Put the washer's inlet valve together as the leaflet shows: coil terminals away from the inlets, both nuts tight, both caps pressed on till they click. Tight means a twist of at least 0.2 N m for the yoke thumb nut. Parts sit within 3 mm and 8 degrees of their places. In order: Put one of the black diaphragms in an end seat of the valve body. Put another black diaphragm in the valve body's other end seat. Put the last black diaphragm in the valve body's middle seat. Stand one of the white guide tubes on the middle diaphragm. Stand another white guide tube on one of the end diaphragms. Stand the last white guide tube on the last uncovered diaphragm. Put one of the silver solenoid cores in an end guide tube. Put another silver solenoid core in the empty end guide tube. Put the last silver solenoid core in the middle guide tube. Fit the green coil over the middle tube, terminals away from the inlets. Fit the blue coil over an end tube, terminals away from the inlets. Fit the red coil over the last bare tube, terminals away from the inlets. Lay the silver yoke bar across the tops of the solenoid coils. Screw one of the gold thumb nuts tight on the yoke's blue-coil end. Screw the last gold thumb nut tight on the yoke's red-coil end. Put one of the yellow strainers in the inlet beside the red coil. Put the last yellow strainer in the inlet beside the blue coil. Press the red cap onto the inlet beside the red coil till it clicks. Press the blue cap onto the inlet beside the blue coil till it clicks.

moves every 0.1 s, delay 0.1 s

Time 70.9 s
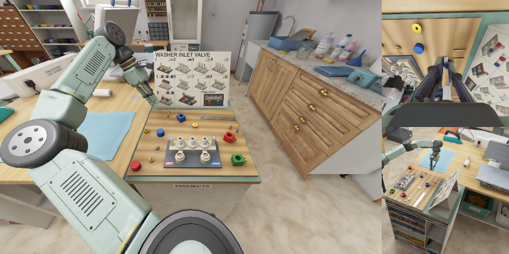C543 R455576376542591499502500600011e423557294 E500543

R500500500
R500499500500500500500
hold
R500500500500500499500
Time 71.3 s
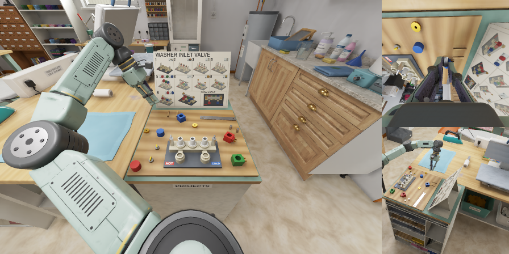C543 R455576376542591499502500600011e423557294 E500543

R499501499500500494500e497502497
R498501500499500487500e496505496
R497502500499500480500
R497503500499500475500
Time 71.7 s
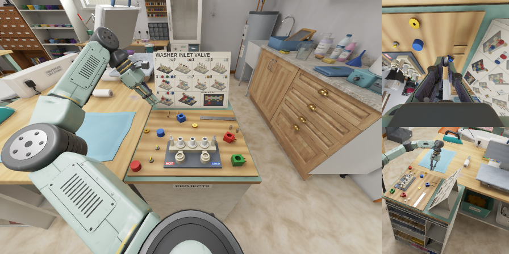C543 R455577376561579499502500600011e421561293 E500543

R497503500500500477500
R498502500500500482500
R499501500500500490500
hold
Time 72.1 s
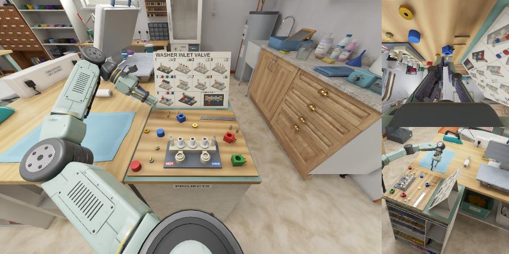C543 R454578376577564499502499600011e419571293 E500543

hold
hold
Re500490498
Re500478494
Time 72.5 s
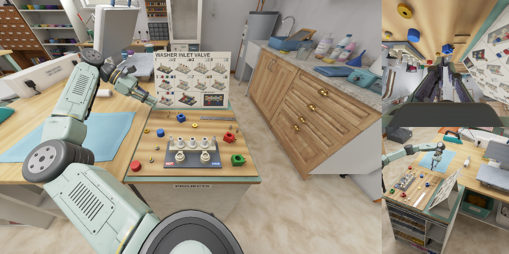C543 R454578376577564499502499600011e419569293 E500543

Re500473492
Re502471492
Re504470493
Re506471495
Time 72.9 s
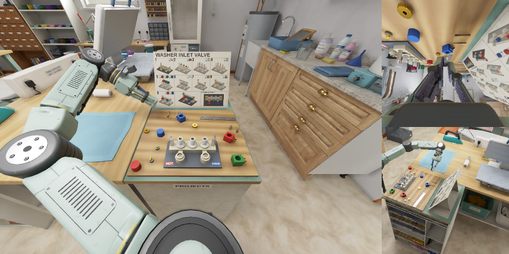C543 R454577376577564499502500600011e420557290 E500543

Re508471497
Re510471498
Re512472500
Re514473501
